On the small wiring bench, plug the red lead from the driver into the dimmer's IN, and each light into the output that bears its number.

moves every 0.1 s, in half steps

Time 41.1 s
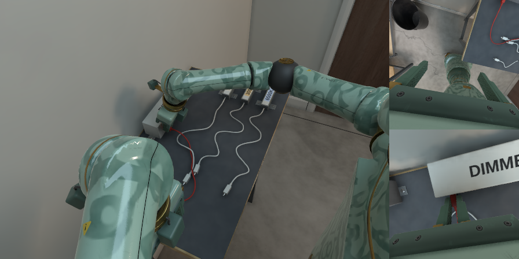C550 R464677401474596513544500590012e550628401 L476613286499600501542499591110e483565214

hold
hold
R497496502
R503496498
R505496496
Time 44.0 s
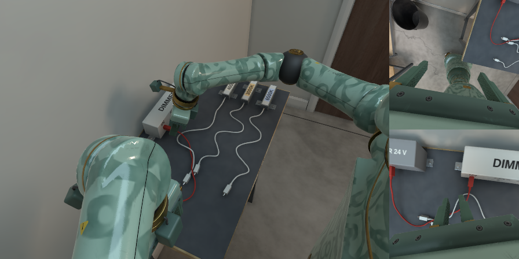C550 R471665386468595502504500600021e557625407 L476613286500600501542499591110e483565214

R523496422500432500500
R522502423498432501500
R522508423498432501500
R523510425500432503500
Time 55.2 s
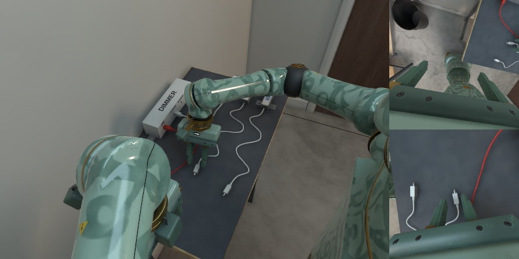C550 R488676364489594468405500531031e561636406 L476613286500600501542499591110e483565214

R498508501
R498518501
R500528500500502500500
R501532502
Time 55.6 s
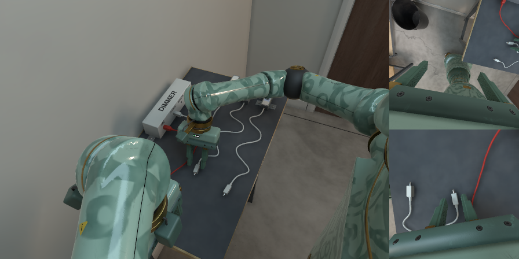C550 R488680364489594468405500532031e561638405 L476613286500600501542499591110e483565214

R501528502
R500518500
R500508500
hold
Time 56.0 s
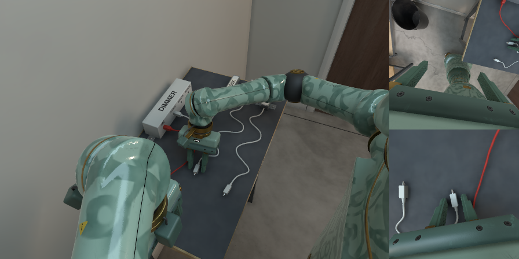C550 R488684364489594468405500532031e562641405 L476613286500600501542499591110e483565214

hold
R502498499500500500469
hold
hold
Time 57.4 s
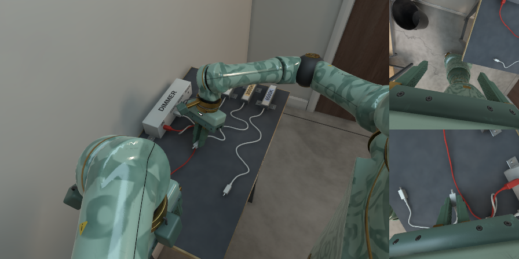C550 R490672382475594477432500574012e571632411 L476613286500600501542499591110e483565214

R516484606500568500500
R517490608500568500500
R517496611500570500500
R514500610500570500500
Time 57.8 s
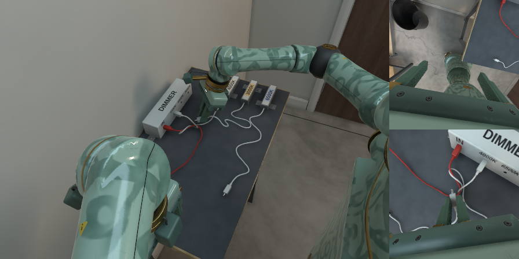C550 R493670405467594492477501597012e582628415 L476613286500600501542499591110e483565214

R511504610500568500500
R506508606500568500500
R499514604501566502500
R488522587501558502500
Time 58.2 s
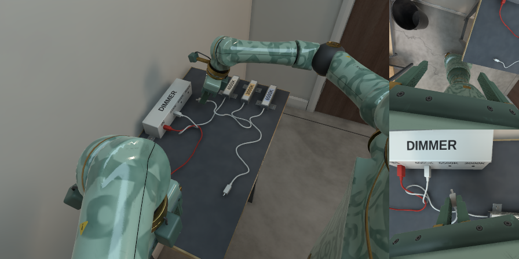C550 R494673428467594508526500597012e584627416 L476613286500600501542499591110e483565214

R481528567500546500500
R479524541502530499500
R483518521502516499500
R491508504
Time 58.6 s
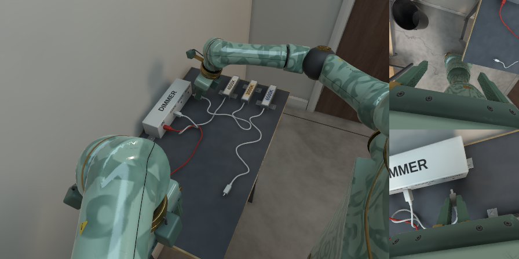C550 R490677436470594515545500590012e578629414 L476613286500600501542499591110e483565214

R497502500
R499500498501500502500
hold
hold
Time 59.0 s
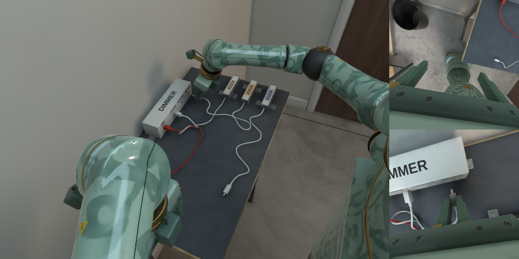C550 R490678436470594516545500589012e578629414 L476613286500600501542499591110e483565214

R499500506
R497502512
R491502517500498500500
R483502518
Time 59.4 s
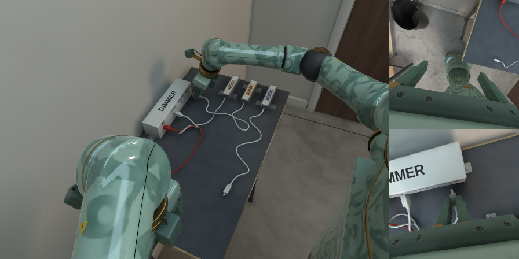C550 R489678439470594515544500590012e576629414 L476613286500600501542499591110e483565214

R479500516
R477498513
R479496511
R477500510
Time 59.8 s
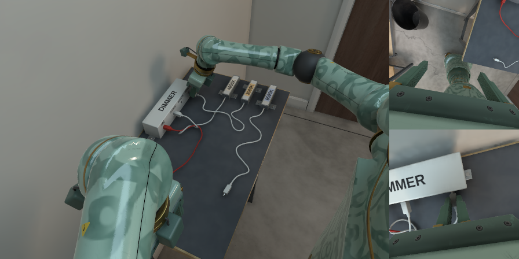C550 R485678441471595514544500590012e570629412 L476613285499600501542499591110e483565214

R479500511
R480500510
hold
hold
hold
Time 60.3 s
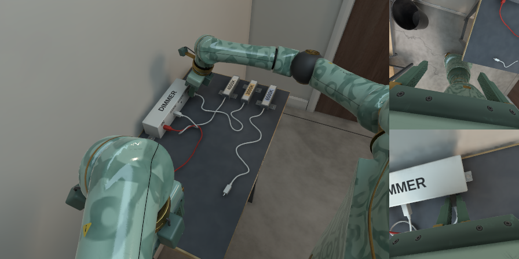C550 R485678441471595514544500590012e568629411 L477613285499600501542499591110e483565214

R495500504
R504500499
R505500496
hold
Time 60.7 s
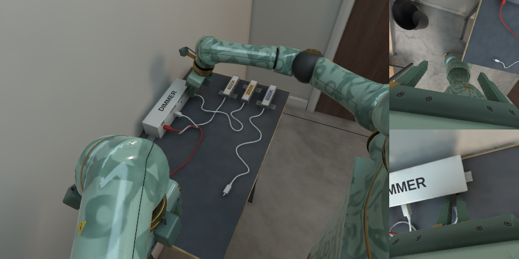C550 R485678441470594515544500590012e571629412 L475613286500600501542499591110e483565214

hold
hold
R503500498498500501519
hold
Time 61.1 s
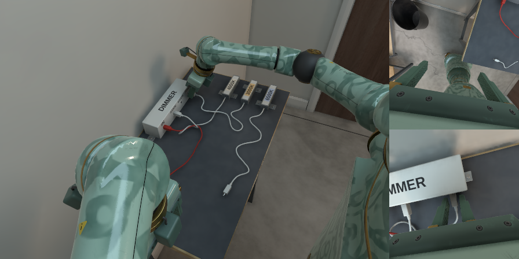C550 R485679441469594515545500590031e571630412 L476613286500600501542499591110e483565214

R503498498
hold
hold
R503488498500498500500
R507476492
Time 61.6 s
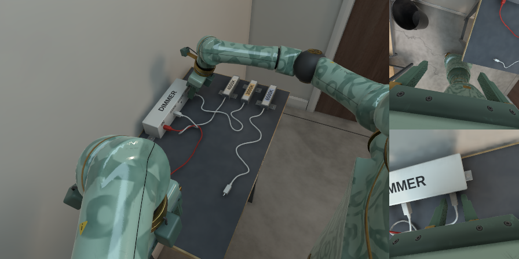C550 R485678441469594515544500590031e572629412 L476613286500600501542499591110e483565214

R514458479500494500500
R520446464502486499500
R527440437500474500500
R530444411500464500500
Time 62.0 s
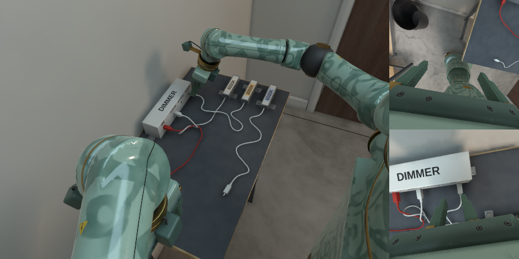C550 R489667433467594512534500594031e577626415 L476613286500600501542499591110e483565214

R531456393499456498500
R533468384499452498500
R532478380499450498500
R530486379499448498500
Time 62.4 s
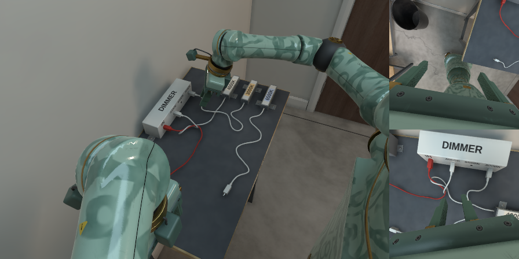C550 R495660410465594501502500600031e584624417 L476613286500600501542499591110e483565214

R530492379499448498500
R530496379500448500500
R529500377500448500500
R530504379499446498500
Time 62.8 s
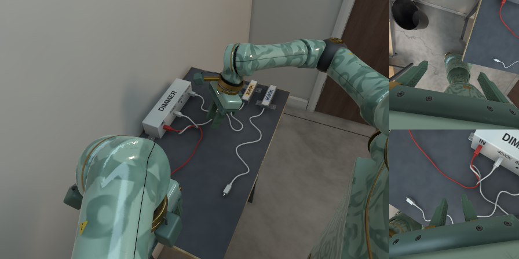C550 R501659385467594489466499594031e584624416 L476613286500600501542499591110e483565214

R529510380499446498500
R530516381497446500500
R530526384497448500500
R527538391499450498500
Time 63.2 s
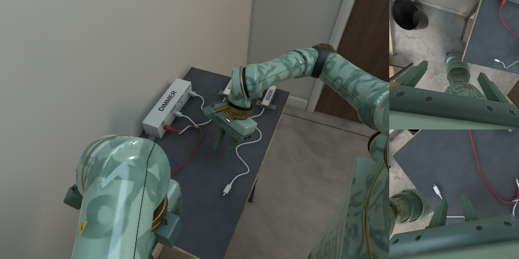C550 R507662360474594477433500574031e577628414 L476613286500600501542499591110e483565214

R522552413500458500500
R515558441500468500500
R511550469498482501500
R505534486498492501500
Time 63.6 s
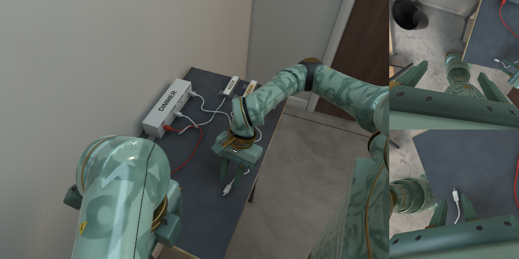C550 R510673346481594471417500556031e572636411 L476613286500600501542499591110e483565214

R502516499
R500504500
R500500500500500500500
hold
hold
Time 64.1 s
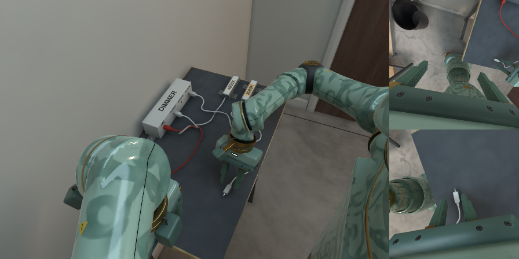C550 R510676346481594471416500555031e573638410 L476613286500600501542499591110e483565214

R497508500
R496520501
R496532501502502499500
R496536501
